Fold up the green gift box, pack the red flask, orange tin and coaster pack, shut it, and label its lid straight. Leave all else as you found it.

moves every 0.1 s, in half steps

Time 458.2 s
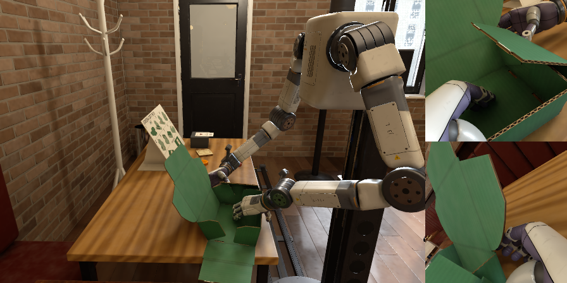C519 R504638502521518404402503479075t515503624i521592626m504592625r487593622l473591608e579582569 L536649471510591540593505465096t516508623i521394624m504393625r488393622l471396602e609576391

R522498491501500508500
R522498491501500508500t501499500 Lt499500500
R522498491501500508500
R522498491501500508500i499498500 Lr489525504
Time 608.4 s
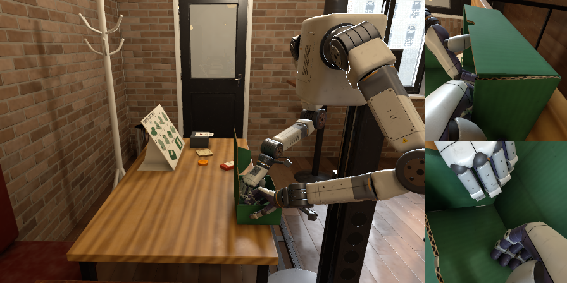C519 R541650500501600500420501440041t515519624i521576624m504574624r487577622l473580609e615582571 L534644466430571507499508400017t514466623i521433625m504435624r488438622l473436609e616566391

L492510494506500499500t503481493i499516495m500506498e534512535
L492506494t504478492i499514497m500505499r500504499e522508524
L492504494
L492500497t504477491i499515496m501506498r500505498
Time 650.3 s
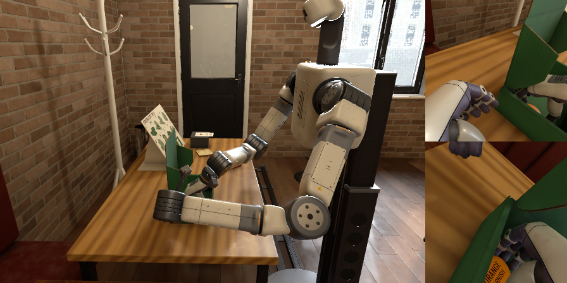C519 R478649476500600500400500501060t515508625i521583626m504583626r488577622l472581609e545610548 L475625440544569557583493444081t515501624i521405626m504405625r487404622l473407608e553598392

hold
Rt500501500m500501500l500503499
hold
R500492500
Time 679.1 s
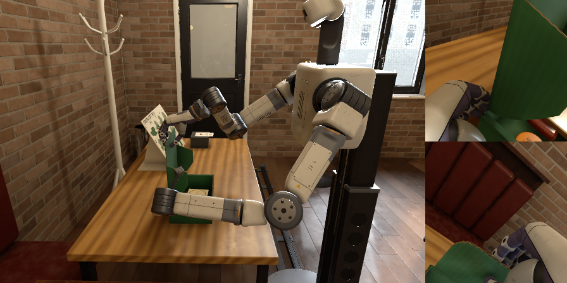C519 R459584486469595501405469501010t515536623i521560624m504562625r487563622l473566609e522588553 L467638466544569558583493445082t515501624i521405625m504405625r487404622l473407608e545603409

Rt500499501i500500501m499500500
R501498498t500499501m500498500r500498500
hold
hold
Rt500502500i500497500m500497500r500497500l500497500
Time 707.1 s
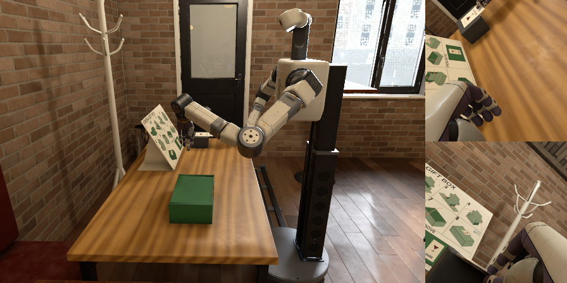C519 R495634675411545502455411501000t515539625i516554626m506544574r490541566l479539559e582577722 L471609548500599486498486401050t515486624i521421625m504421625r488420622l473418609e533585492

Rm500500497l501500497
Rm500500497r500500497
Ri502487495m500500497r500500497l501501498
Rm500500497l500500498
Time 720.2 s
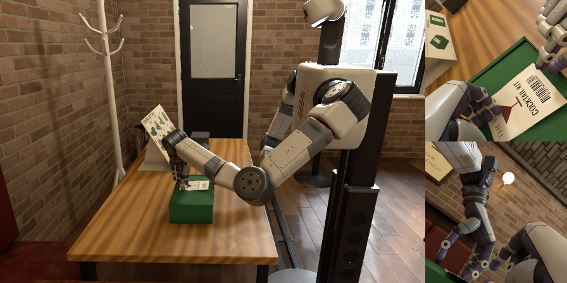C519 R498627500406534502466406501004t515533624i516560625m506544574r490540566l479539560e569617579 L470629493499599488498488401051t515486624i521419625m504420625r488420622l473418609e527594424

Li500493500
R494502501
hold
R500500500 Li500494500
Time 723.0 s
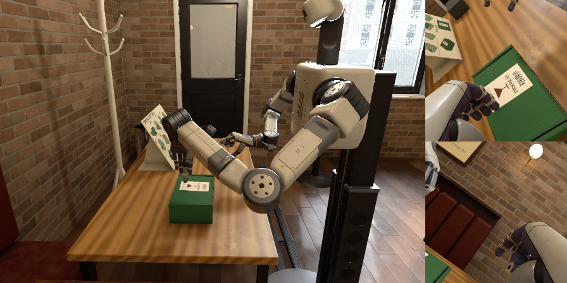C519 R510612538422562487439421490039t515510624i515584625m506544574r490540566l479539560e579583626 L475606469500599486498486401071t515496624i521410625m504410625r488409622l473408608e530587405

L471474461
L489490484
hold
hold
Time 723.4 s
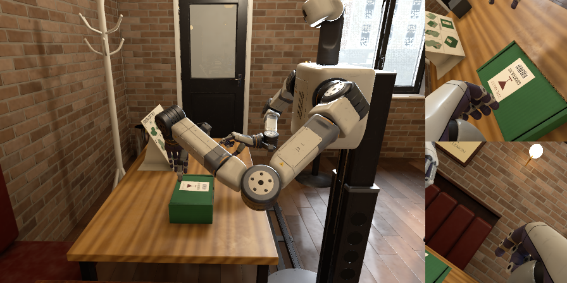C519 R510612538422562487439421491039t515510624i515584625m506544574r490540566l479539560e579583626 L473604465500599486498486401072t515497624i521409625m504409625r488409622l473407608e529584404

hold
hold
R501500498
R503500500
R503500500
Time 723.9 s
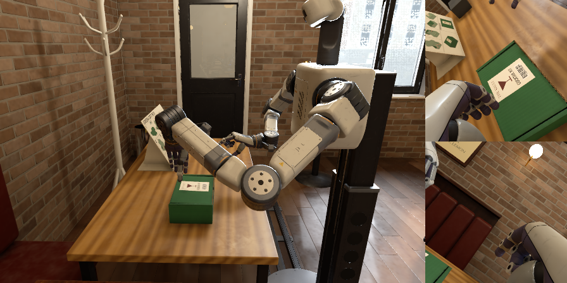C519 R510612538422562487439421491039t515510624i515584625m506544574r490540566l479539560e579583626 L473604465500599486498486401072t515497624i521409625m504409625r488409622l473407608e528584404

hold
hold
hold
hold
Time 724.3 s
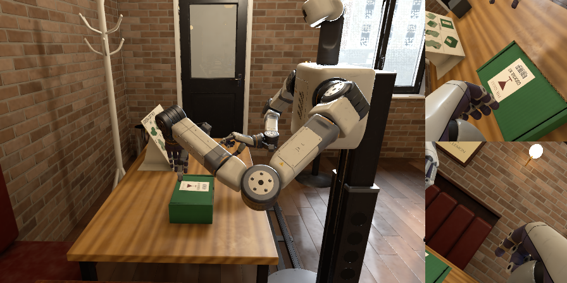C519 R510612538422562487439421491039t515510624i515584625m506544574r490540566l479539560e579583626 L473604465500599486498486401072t515497624i521409625m504409625r488409622l473407608e528584404

hold
hold
hold
hold
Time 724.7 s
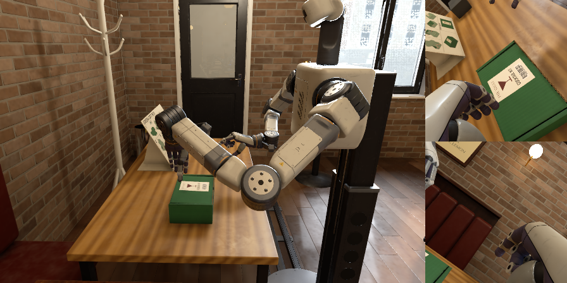C519 R510612538422562487439421491039t515510624i515584625m506544574r490540566l479539560e579583626 L473604465500599486498486401072t515497624i521409625m504409625r488409622l473407608e528584404

done
